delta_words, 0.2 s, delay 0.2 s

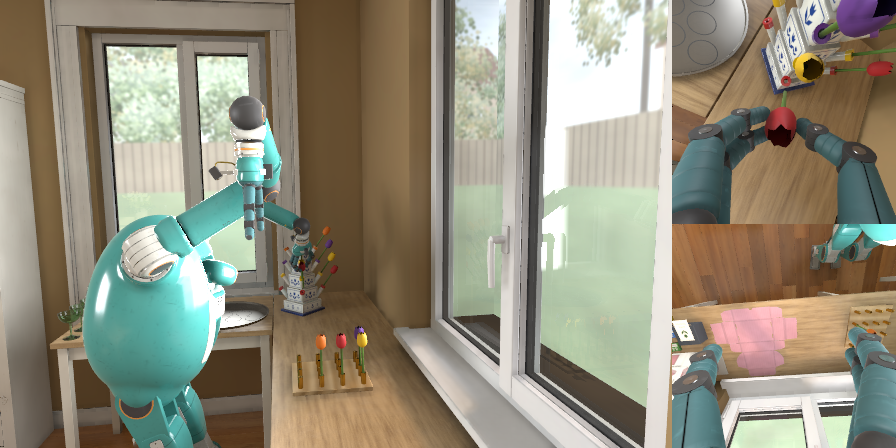R -176 98 910, 0 100 0, -11 0 99, 126, tips 0 -75 146, 12 74 147, -12 74 147. L -158 385 1934, -5 83 56, 84 -27 47, 23, tips 0 19 145, 12 -22 146, -12 -19 146. Base. Camera 656, 0 10 99, 100 2 0

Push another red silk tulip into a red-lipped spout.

R right 1 down 1 tipaway 0 L left 2 down 6 away 14 tipaway 1 ccw 1 tipright 1 close 15t500486494i500512496m500511496 B500500500
